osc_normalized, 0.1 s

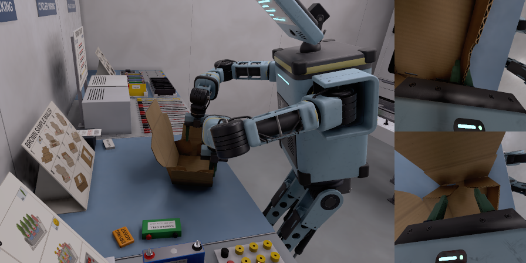R 443 -123 96, 4 0 -100, -100 -1 -4, 63. L 359 44 20, 2 0 -100, -100 1 -2, 3. Base. Camera 414 1043 647, 2 -92 -40, -100 -4 5

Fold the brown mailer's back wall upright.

[0.000, 0.000, 0.000, 0.000, 0.000, 0.000, -0.16, 0.000, 0.000, 0.000, 0.000, 0.000, 0.000, 1.00, 0.000, 0.000, 0.000]
